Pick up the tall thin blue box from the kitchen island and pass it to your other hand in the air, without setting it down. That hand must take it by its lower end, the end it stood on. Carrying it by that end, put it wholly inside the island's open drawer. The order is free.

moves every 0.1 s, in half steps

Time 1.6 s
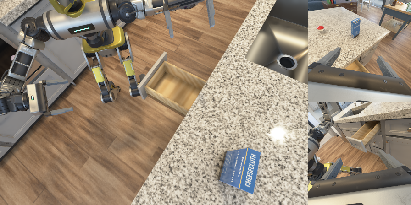C568 R402629312586540533527520406110e311646336 L521586340516547413401512488110e530618428

R500500500500500500460 L500500500500500500460
R512502505499496501460 L508512490500500500460
R532506514496492501460 L518532476499498501460
R555508526493488504466 L531556459497496503500
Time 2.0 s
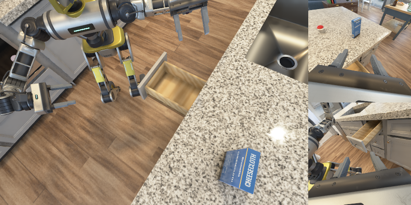C568 R407630314584541535531518407047e313646335 L523590337517546413401512487068e530620427

R572510535491484505500 L538570447496496504500
R580512538488480505500 L541578441496496504500
R583514539488478505500 L543580440496494501500
R583514539488478505500 L542576436494494503500
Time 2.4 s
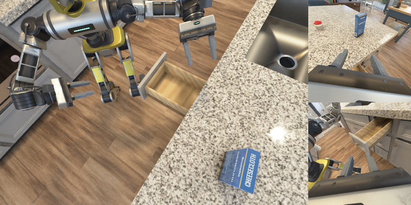C568 R424632322576548544544512411038e327645328 L532607324519544412402509483068e529631425

R583514539490480504500 L541572431494494503500
R576514537490482504500 L536562430494496503500
R566514532490482504500 L531548432496496501500e508410512
R561516529491482505500 L529538436497494503500e503350516
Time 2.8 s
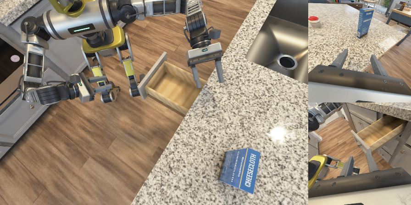C568 R440635330567554551556508418038e343643325 L540619310521542412402507480068e530624426

R557516527491484505500 L523530436497494503500e492342485
R554516527490484504500 L516524431496496504500e484376452
R552516526490484504500 L514520429494498503500
R561520532488480505500 L514516417494498503500
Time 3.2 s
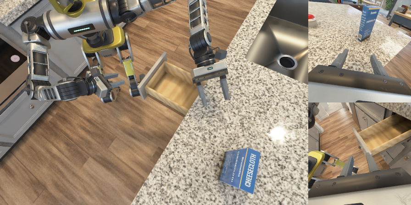C568 R451639336559560555566504425038e356640324 L544625295523540411403504477068e528598418

R570524536487476506500 L514514402496496504500
R577528538487474506500 L513514392496496504500
R574530538487474506500 L513514392494496503500
R563526535487476506500 L512512403494496503500
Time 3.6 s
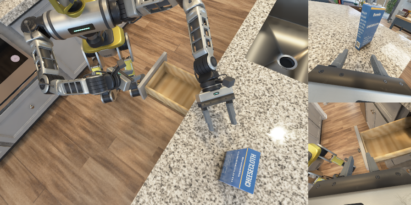C568 R466644343546567559578502437038e375634328 L547629276525538411403502474068e521591394

R551520527490482504500 L507508421496496504500
R529512514493490501500 L503500452
L501494480
L502494496
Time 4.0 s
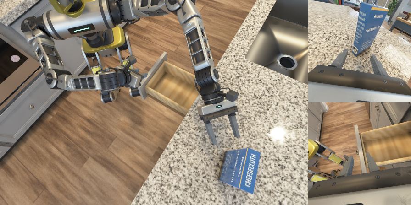C568 R473647347539571559583500445038e384630332 L548630265526537411404500472068e515590381

hold
hold
R501524501
R503550500
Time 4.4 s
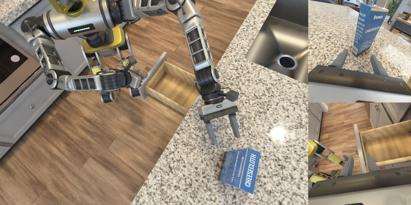C568 R473651347540571559583500444038e384631332 L548629265526536410404500472068e515591381

R501562499
R500560500 L501500501
R500554500 L506498516497500500500e513504521
R500546500 L512494535493500498500e534518547
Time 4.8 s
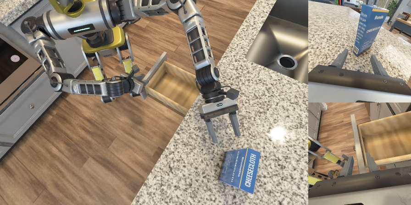C568 R473663346540571559583500444038e383638333 L549629267526535410404500472068e516591383

R501526501 L524490562489502497500e555542585
R500510500500500500474 L529482584485502495500
R500500500 L530480591483502496500
R499498501 L522480585482502495500
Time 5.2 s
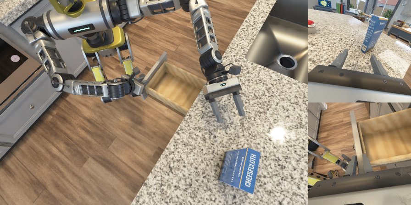C568 R473665347540571559583500444019e383640333 L555626284526524407404499473068e527602404

R491498505 L514482576483502493500
R479498513 L509484573485502495500
R465498524 L501482564483502496500
R454498530500500500490 L495486558482502495500
